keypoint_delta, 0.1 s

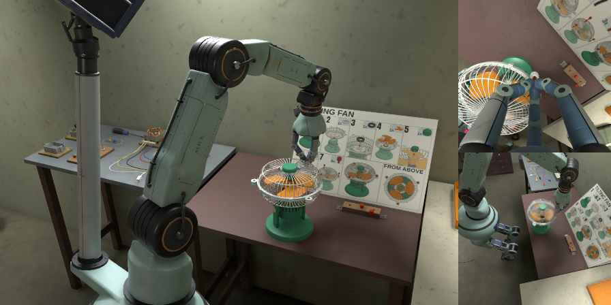R 206 601 1133, -3 100 4, 97 3 -24, 0, tips 0 -8 147, 6 3 148, -7 4 147. Base. Camera 797, -2 45 89, 100 5 0

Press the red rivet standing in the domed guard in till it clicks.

R497503513499501483508499481t500505497i494496497m506497497 B500500500
